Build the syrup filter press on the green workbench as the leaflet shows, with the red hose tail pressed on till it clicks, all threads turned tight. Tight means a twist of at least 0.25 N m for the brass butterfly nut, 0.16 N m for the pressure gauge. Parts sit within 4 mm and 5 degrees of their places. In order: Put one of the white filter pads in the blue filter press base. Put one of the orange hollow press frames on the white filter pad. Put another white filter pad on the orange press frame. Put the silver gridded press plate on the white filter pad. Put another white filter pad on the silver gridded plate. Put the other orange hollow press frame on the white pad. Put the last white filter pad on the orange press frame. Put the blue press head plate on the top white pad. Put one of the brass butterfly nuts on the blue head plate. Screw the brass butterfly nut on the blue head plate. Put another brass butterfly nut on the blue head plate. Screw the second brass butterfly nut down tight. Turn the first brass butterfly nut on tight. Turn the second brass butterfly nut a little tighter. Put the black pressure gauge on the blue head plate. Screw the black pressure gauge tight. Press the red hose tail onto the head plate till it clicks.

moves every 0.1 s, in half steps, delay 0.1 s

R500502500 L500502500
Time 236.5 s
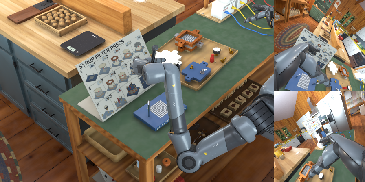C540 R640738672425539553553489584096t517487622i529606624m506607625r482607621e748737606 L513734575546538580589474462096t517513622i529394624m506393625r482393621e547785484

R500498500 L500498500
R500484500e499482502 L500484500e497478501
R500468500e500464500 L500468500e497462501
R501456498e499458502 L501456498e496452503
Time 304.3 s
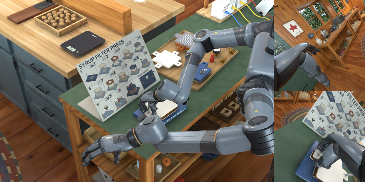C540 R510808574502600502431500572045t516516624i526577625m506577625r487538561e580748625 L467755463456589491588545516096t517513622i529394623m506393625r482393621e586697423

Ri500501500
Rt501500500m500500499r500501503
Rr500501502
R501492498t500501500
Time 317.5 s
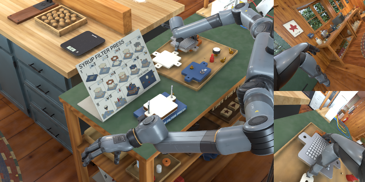C540 R565814721499600500566501575096t523485621i531625612m506620616r481619612e631735664 L467755462456589491588545516096t517513622i529394623m506393625r482393621e586697423

R503496495
R503492495
hold
R503494495 L501504494
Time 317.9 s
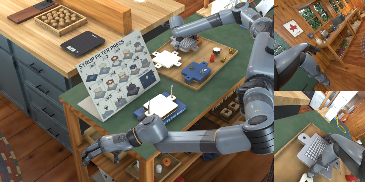C540 R565813721499600500566501576096t522484621i531623613m506619616r481617613e631734664 L467755463456589491588545516096t517513622i529394623m506393625r482393621e586697423

hold
R505496496 L500504496
hold
R505504496501500498500
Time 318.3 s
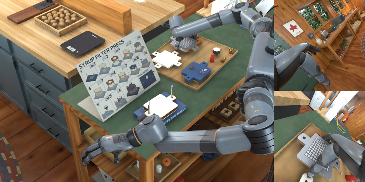C540 R565813721500600500565500576096t522484621i531623613m506619616r481617613e631734664 L467755463456589491588545516096t517513622i529394623m506393625r482393621e586697423

R506512497504500497500
R509512500
R513510505
R513510505499502497500
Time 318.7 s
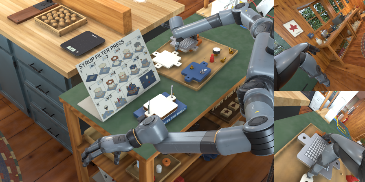C540 R565813722499600501565500576096t522484621i531623613m506619616r481617613e631735664 L467756462456589492588545516096t517513622i529394623m506393625r482393621e586697423

R512510502
L499502502
R510510499
Rt498526506i499494503m500486502r501490503
